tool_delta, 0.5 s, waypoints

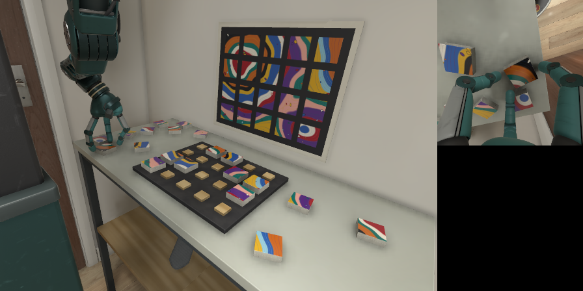R -346 324 720, 0 100 0, -100 0 1, 63, tips 0 -27 152, 55 32 153, -24 14 153. Base. Camera 1194, 2 41 91, 100 -6 0

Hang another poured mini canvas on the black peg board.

R501500510500500500501t500500499i501501499m500500500 B500500500
